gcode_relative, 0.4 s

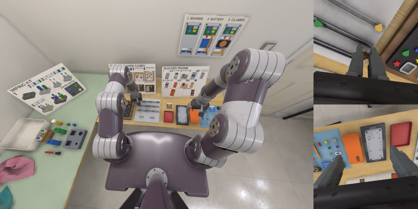R 336 -242 1050, 0 0 -100, 0 100 0, 94. L 481 205 863, 1 -1 -100, -27 96 -1, 15. Base. Camera 9 3 1709, 48 3 -88, 6 -100 0

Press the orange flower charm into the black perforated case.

T1 G91 G1 X-0.1 Y0.5 Z0.2
T2 G91 G1 X-46.5 Y80.3 Z-0.1 A0.2 B0.1 C-8.2 S0.3
